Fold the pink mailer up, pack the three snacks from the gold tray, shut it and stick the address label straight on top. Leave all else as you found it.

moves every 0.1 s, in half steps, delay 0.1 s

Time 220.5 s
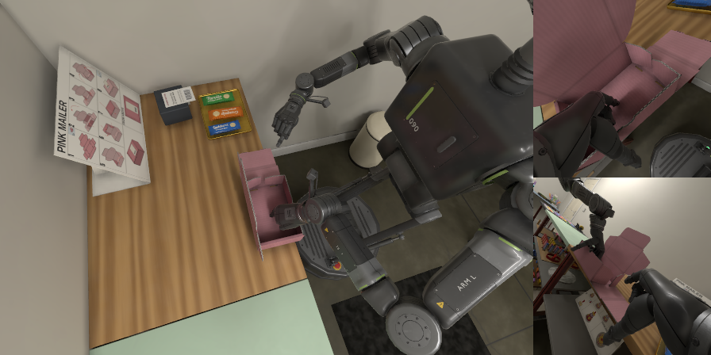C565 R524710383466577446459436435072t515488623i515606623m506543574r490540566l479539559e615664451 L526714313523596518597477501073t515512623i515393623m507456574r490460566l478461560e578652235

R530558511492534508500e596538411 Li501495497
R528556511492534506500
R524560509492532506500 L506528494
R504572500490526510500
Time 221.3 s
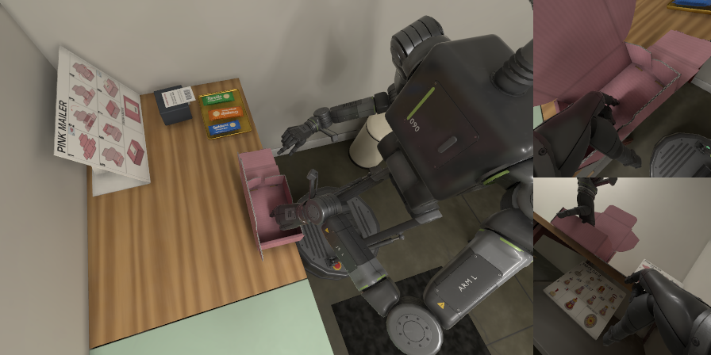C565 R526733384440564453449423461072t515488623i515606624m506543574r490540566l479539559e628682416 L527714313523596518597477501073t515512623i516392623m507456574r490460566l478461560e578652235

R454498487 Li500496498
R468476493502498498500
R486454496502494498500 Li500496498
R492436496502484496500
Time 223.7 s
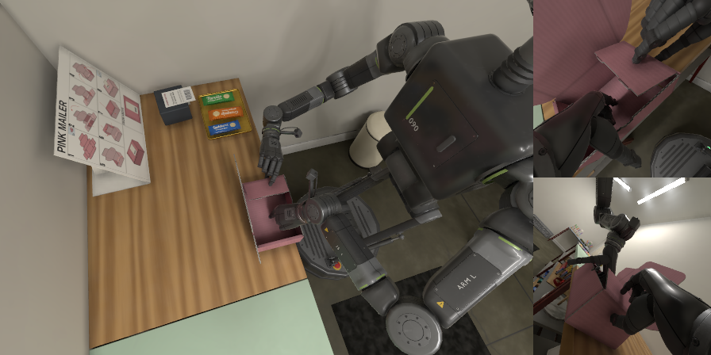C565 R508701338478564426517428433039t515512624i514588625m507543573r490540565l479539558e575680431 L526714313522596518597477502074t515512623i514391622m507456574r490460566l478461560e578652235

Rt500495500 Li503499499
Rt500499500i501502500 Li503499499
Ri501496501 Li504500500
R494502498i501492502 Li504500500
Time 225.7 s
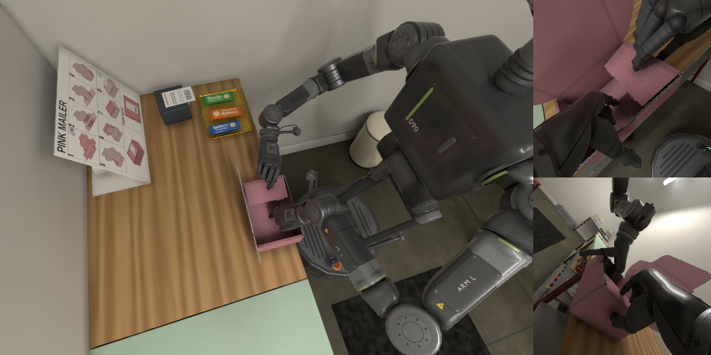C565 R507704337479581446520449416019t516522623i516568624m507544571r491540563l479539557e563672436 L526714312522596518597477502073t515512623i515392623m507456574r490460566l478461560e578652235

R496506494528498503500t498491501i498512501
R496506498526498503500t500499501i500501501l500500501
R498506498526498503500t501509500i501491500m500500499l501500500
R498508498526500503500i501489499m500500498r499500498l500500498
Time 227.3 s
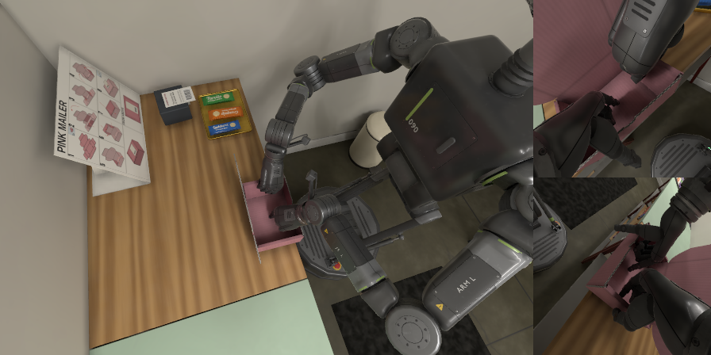C565 R506708338466593515523523406012t516529623i516568625m507543571r490541563l479539557e543665423 L526714312522596518597477502073t515512623i515392623m507456574r490460566l478461560e578652235

Rt500502500i501494499
hold
hold
hold
Rt500502500i500495499
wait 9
Rm500500499r500500499
hold
hold
hold
hold
R494504502496500498500t500501500i501496500
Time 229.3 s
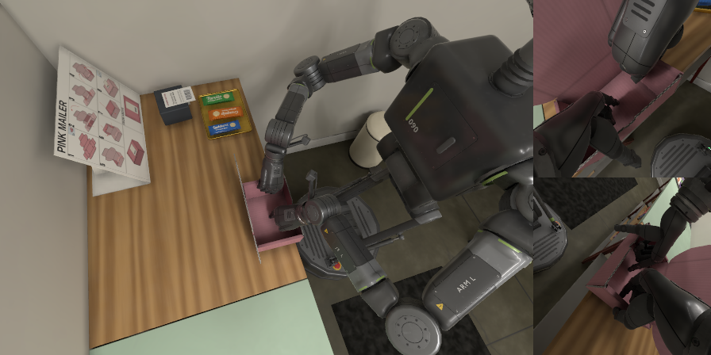C565 R506708338466593515524523406009t516531623i515567625m507543570r490541562l479539556e543665423 L526714312522596518597477502073t515512623i515392623m507456574r490460566l478461560e578652235

R492506500490500496500i500499500
R492508500488500496500t500499500i500501500
R492510500488500496500t500499500i500502500
R492510498488498496500t500498500i500502500 Li502502501
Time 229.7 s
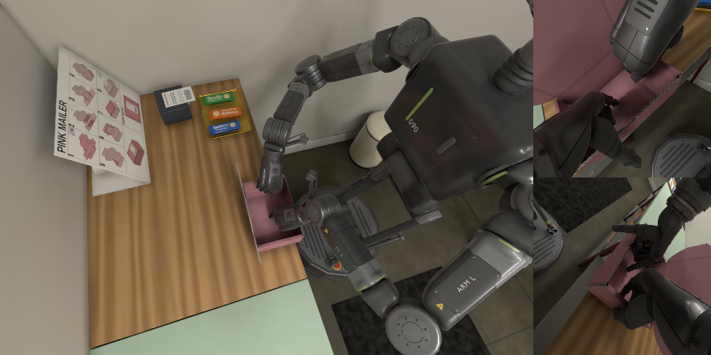C565 R506709337468595507524515404012t516529624i515568625m507544569r490541562l479539556e544666425 L526714312522596518597477502073t515512623i515392623m507456574r490460566l478461560e578652235

R492510498490498496500
R492508500494500498500t500499500i500501500
Li502503501
hold
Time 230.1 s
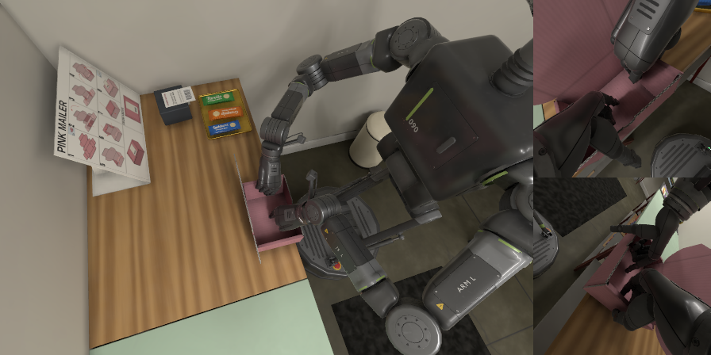C565 R506710337469595503525511404015t515527624i515570625m507544569r490541562l479539556e545666426 L526714312522596518597477502074t515512623i515391622m507456574r490460566l478461560e578652235

Rt500505499i500495499m500500506r500499504l500500503
Rt501519495i502481495m500500503r500500502l500500501
Rt503532487i505468488m500500499r499501498l500501498
Rt504535484i506469486r500500497 Li503503501
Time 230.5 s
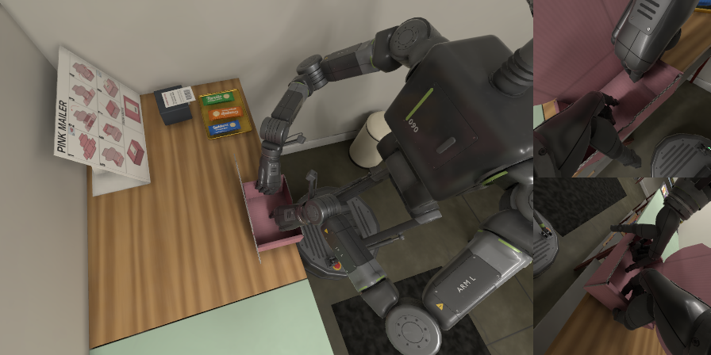C565 R505710337469595504525512404008t516531623i515563624m507544571r490541564l479539557e545666426 L526714312522596518597477502073t515512623i515392623m507456574r490460566l478461560e578652235

Rt504536483i506470486m500500497r500500497 Li503503501
Rt504536483m500500497r500500497l500501498 Li503503501
Ri505472487l500501498
Rm500500497r500501497l500501498
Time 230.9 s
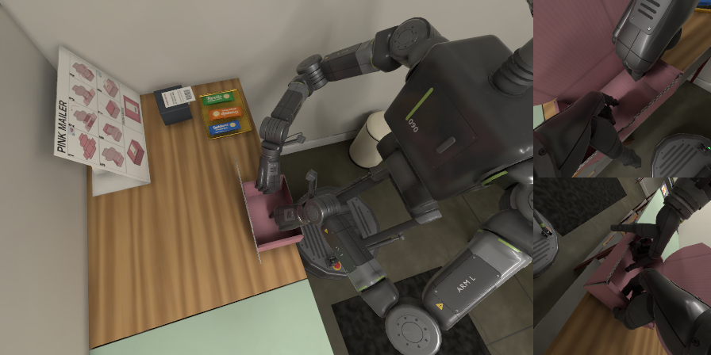C565 R505710337469595504525512404005t516532623i516558623m507546568r490541560l478541554e545666426 L526714312522596518597477502073t515512623i515392623m507456574r490460566l478461560e578652235

Ri504478489m500500497r500501497l500501498
Rt503535483m500500498l500501498
Ri502485493r500501498
Rt504534483
R500506496r499501499
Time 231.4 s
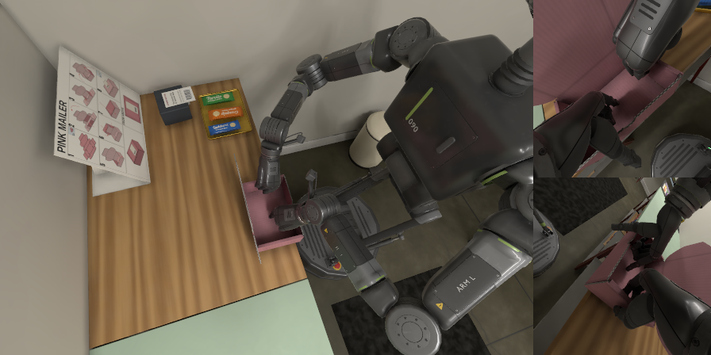C565 R505710338469595505524513404001t516535623i517553621m506548568r490542556l478542551e545666426 L526714312522596518597477502073t515512623i515392623m507456574r490460566l478461560e578652235

R500514498500498500500
R500518500 Li504502501
R500524502502500498500
hold
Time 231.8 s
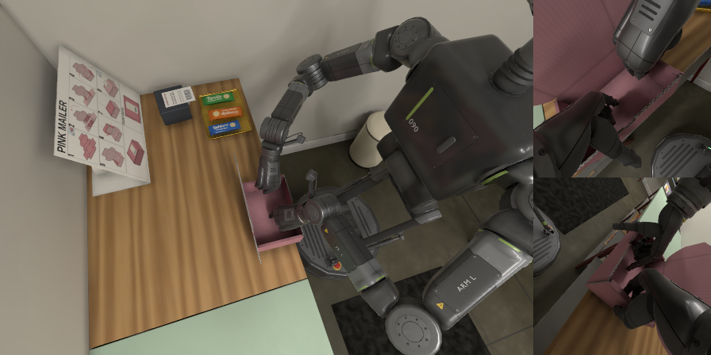C565 R505711338468595506525514404001t516535622i517553621m506549567r490543556l478542551e545666426 L526714312522596518597477502073t515512623i515392623m507456574r490460566l478461560e578652235

Rt504531485i504481489 Li503503501
R500522502
hold
R500522502
R500528502
R500534502
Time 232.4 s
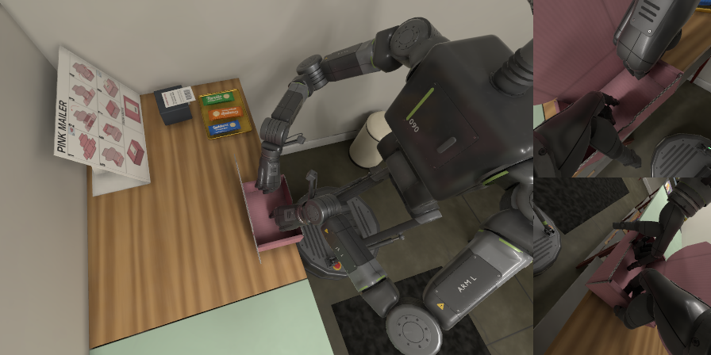C565 R505711338468595506524514404001t516535622i517552620m506548566r490543556l478542551e545666426 L526714312522596518597477502074t515512623i516392623m507456574r490460566l478461560e578652235

hold
R500530504 Li502504501
R500530504
hold
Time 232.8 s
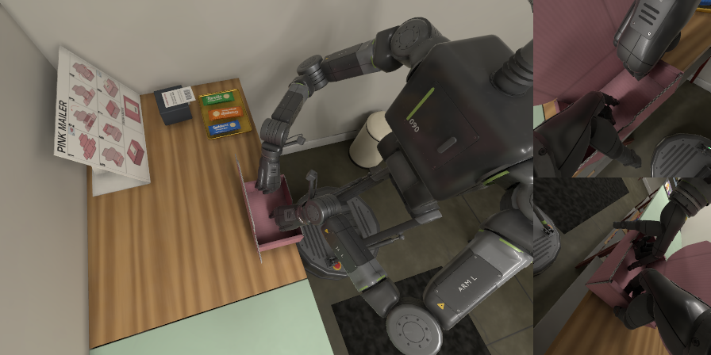C565 R505712338468595506524514404001t515534623i517551620m506548566r490543556l478542551e545666426 L526714312522596518597477502074t515512623i516392623m507456574r490460566l478461560e578652235

L510524500
R500520506 L506510498500506484500
R500512508 L500492494500508484500e486478496
R500504508500498498500 L492480492500510486500i501504501
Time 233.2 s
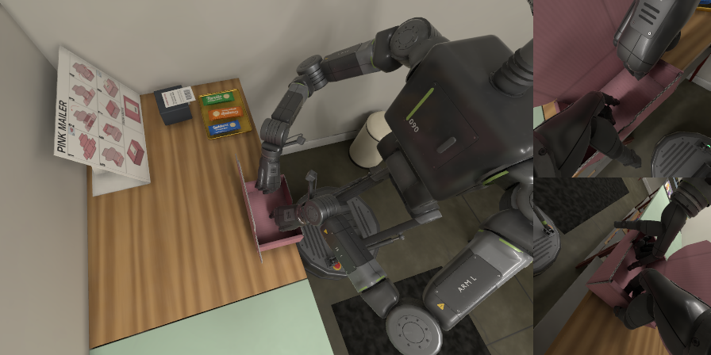C565 R505711338469595506525514404001t515534623i517552620m506548566r490543556l478542551e545666426 L526713311526595517597474499072t515512623i517394624m507456574r490460566l478461560e577650235

R500500508 L482472490500508490500
R502500506 L472478491i499497498
R500500502 L462488489i498495498
R488500490 L460496483
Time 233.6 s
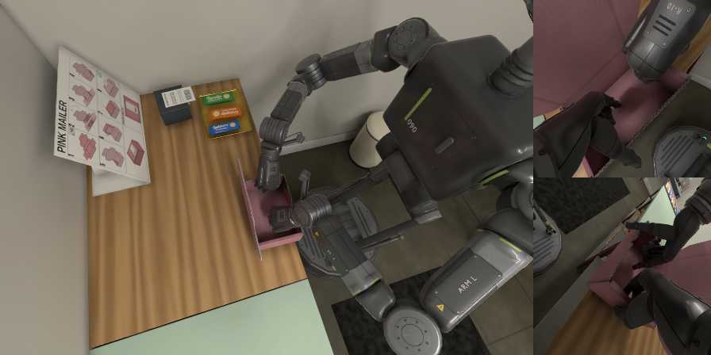C565 R504711339469595506525515404001t516534623i517552620m507548567r490543556l478542551e545666427 L521709309530594516595470496071t515513623i516399625m507456574r490460566l478461560e574646235

R471500479498496500500 L459498479500496500500
R461500473498494500500 L463500477
R461500473498494498500t501524491i503486494 L467498477500496502500t500498501
R478500483t500509497i501495498 L484496486500496502500
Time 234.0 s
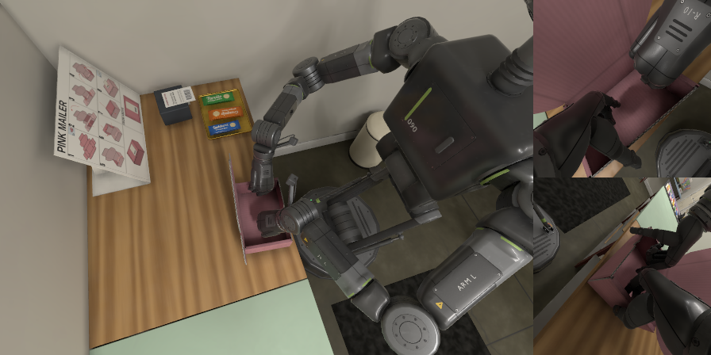C565 R497711334469595505528514405001t517534623i517552620m507548567r490543556l478542551e541665420 L512709305530594517595470498071t515513623i515397625m507456574r490460566l478461560e572645236

R494500494500498500500t500499500i500501500m500500499 L502492498
R502500500m500501500 L512490504
R502498500t500499499i500502500m500500501 L512488504500500500500
Rt500499499i500502500m500499500 L512488502t500501500
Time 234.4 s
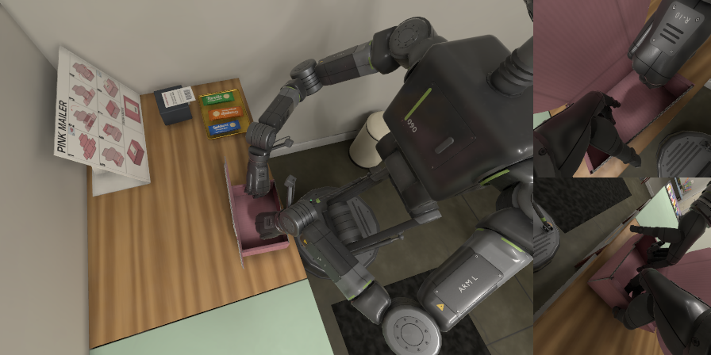C565 R496711334469595505529515405006t517531623i517554621m507548567r490543556l478542551e540665419 L514707305529594517596470499070t515511623i515397625m507456574r490460566l478461560e573645235

R500492498t500498500i500504501m500499500 L512484502
R502468500t499492501i498511503m500499501r500498503l500499501 L514464504e498480490
R502442500t498491501i498512503m500497505r500498506l501497503 L514440504e494470488
R502426500t499492501i499513503m500499503r500500505l500499503 L516426504e494466486
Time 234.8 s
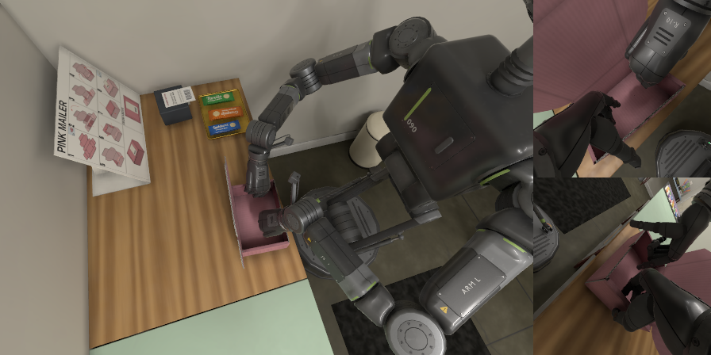C565 R496703334469595505529514405018t516523624i516566624m507546570r490541560l478540553e539663420 L516698305529594517596471499071t515512623i515397625m507456574r490460566l478461560e572641233

R500424502498502500500t499497501i499507502m500498505r500500503l501499505 L516424504t500498501i500499500e496468486
R498436508496510498500t500497500i500506501r500500502 L510436496504498502500e504474484
R496454516494518496500t500498500m500498503r500500502l501499504 L504450486510494504500t500497501i499501500
R495472524492526494500i500503500r500500502 L499468476514492506500t500493502i500507502l501500499
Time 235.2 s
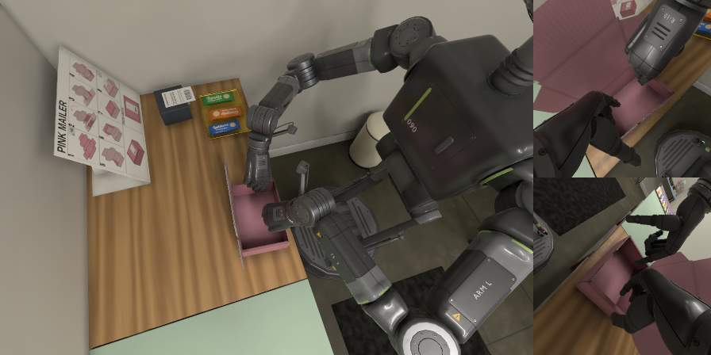C565 R495691336471596504520511403025t515519624i515574625m507544574r490541563l479539558e537659422 L517686304527594522596473501067t515509624i515398625m507456574r490460566l478461560e574636229

R495484532490534494500t500498500i500502500r500500502 L499480468516492508500t500496501i500504501l501500500
R493488534490536494500r500500502l500500501 L497486466518490510500t500494501i500506501
R493490534490536494500i500502500 L495486466518490510500t500501499i500500499
R493490534488538494500r500499501 L497488466518490510500t500499500i499500500
